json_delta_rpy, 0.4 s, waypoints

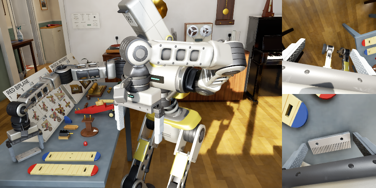R 538 -379 22, 0 0 -100, 99 -14 0, 110. L 512 214 305, 0 0 -100, 0 -100 0, 110. Base. Camera 921 524 612, -75 -55 -37, -58 81 -3

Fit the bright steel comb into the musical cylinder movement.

{"right": {"position": {"x": 0.1, "y": -0.2, "z": -7.6}, "rotation": {"roll": 0.0, "pitch": -0.1, "yaw": 0.0}}, "left": {"position": {"x": -0.1, "y": 0.1, "z": 0.1}}}
